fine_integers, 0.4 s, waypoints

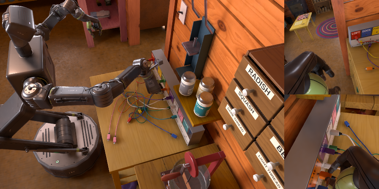R 684 -203 108, 57 25 -78, -5 -94 -34, 1, tips 15 36 123, 16 60 125, 7 45 62, -10 43 56, -22 42 51. L 391 217 253, 9 -37 -93, -97 -24 0, 12, tips 15 -27 124, 15 -66 125, 6 -43 74, -10 -40 66, -21 -40 59. Base. Camera 321 -982 1125, 18 59 -78, 96 -28 1
68372,-20340,10813,-26949,2173,-8254,107,1486,3631,12326,1562,5966,12510,684,4509,6242,-1008,4328,5572,-2205,4172,5060,39060,21652,25320,22592,-17677,4375,1220,1513,-2744,12439,1490,-6601,12507,638,-4326,7398,-1011,-3988,6594,-2116,-3956,5919,0,0,0

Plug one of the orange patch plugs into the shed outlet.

68981,-20150,10921,-26991,2443,-8175,0,2085,6532,10925,2162,2967,11010,674,4460,6304,-1032,4269,5546,-2170,4172,5052,39105,21652,25291,22589,-17671,4361,1194,1498,-2692,12437,1443,-6599,12495,629,-4325,7407,-1019,-3981,6596,-2153,-3966,5874,-2,0,0
